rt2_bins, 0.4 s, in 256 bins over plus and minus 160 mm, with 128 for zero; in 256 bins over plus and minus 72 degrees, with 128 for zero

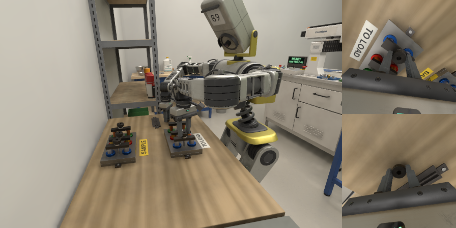R 354 -271 18, 0 0 -100, 50 86 0, 33. L 329 103 94, 0 0 -100, 90 43 0, 33. Base. Camera 494 814 440, -14 -93 -33, -99 17 -4

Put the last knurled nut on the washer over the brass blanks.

0 128 128 128 128 128 128 201 128 128 128 128 128 148 156 128 128 128
